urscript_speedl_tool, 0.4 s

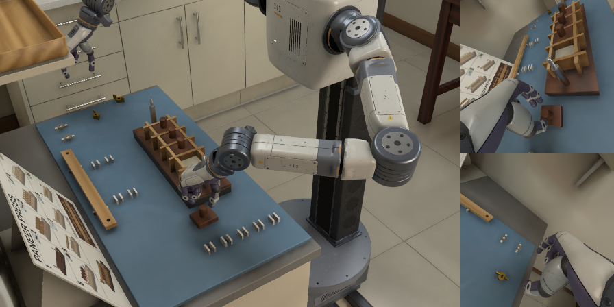R -485 782 1463, 0 100 0, -85 0 -52, 40, tips 16 9 124, 15 85 125, 6 44 74, -10 40 66, -21 39 59. L -96 879 976, 0 100 0, 89 0 -45, 32, tips 15 -24 125, 23 -70 126, 6 -71 126, -10 -40 66, -21 -39 60. Base. Camera 1758, -2 60 80, 100 3 0

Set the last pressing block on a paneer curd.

speedl(in_tool([0.000, 0.000, 0.000, 0.00, 0.00, 0.00]), a=5) # right
rq_move(147) # right
set_thumb([0.000, 0.000, 0.000]) # right
set_index([0.000, 0.000, 0.000]) # right
set_middle([0.000, 0.000, 0.000]) # right
set_ring([0.000, 0.000, 0.000]) # right
set_little([0.000, 0.000, 0.000]) # right
speedl(in_tool([0.001, 0.000, 0.065, 0.00, 0.00, 0.00]), a=5) # left
rq_move(207) # left
set_thumb([0.000, -0.015, 0.000]) # left
set_index([0.000, 0.020, 0.000]) # left
set_middle([0.000, 0.015, 0.000]) # left
set_ring([0.000, 0.000, 0.000]) # left
set_little([0.000, 0.000, 0.000]) # left
set_base([0.000, 0.000, 0.000])
